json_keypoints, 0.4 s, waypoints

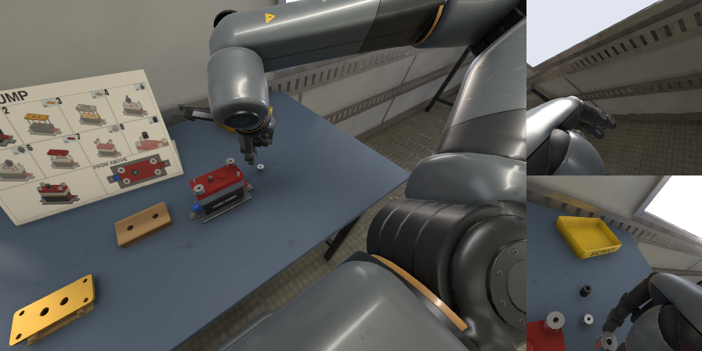R 425 -201 975, 0 1 -100, 70 -71 0, 7, tips 17 29 124, 25 62 125, 6 45 65, -13 42 58. L 313 566 1011, 0 1 -100, -70 -71 -1, 96, tips 17 13 122, 29 -106 123, 6 -107 125, -18 -107 121. Base. Camera 117 -41 1285, 57 -35 -74, -52 -85 0
{"right": {"points": [424.6, -202.5, 1095.4, 415.4, -191.6, 975.4, 434.6, -211.1, 975.3], "thumb": [16.5, 29.4, 123.5], "index": [24.8, 61.9, 125.1], "middle": [5.6, 44.6, 64.6], "ring": [-13.5, 42.1, 57.5]}, "left": {"points": [312.3, 565.0, 1131.2, 271.9, 524.9, 1010.7, 353.2, 607.6, 1011.8], "thumb": [16.9, 12.7, 122.0], "index": [29.1, -106.0, 123.5], "middle": [5.6, -106.9, 124.6], "ring": [-18.0, -107.0, 121.0]}, "base": [0.0, 0.0, 0.000]}

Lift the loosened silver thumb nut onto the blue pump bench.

{"right": {"points": [414.2, -241.3, 1061.0, 415.3, -232.5, 940.9, 413.6, -252.5, 941.1], "thumb": [19.5, 44.9, 119.1], "index": [23.8, 46.5, 119.4], "middle": [5.6, 45.1, 64.1], "ring": [-13.5, 43.1, 57.0]}, "left": {"points": [312.3, 565.3, 1131.1, 271.9, 525.0, 1010.6, 353.2, 607.8, 1011.6]}}
